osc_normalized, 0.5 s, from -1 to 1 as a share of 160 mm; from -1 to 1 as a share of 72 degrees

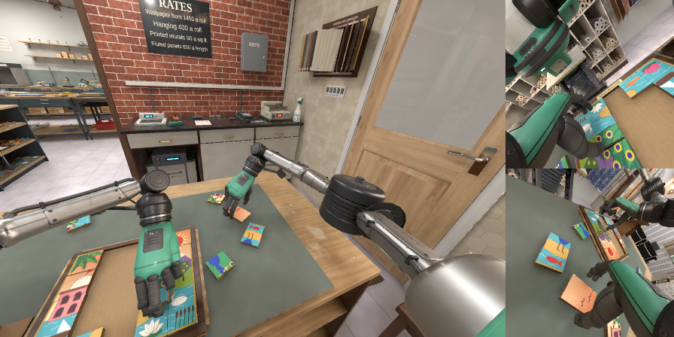R 607 -174 46, 15 9 -98, -54 84 0, 73, tips 15 3 124, 24 91 126, 7 91 125, -10 40 66, -21 39 60. L 396 64 65, -8 -1 -100, 100 -2 -8, 65, tips 15 -7 124, 23 -87 126, 6 -87 125, -10 -40 66, -22 -39 59. Base. Camera 148 -33 466, 82 -34 -47, -36 -93 5

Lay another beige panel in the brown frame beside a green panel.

[0.000, 0.000, 0.000, 0.000, 0.000, 0.000, -0.53, 0.000, 0.000, 0.000, 0.000, 0.000, 0.000, 0.000, 0.000, 0.000, 0.000, 0.000, 0.000, 0.000, 0.000, 0.000, -0.144, -0.132, 0.032, 0.014, 0.078, 0.013, -0.37, 0.000, 0.000, 0.000, 0.000, 0.000, 0.000, 0.000, 0.000, 0.000, 0.000, 0.000, 0.000, 0.000, 0.000, 0.000, 0.000, 0.000, 0.000]
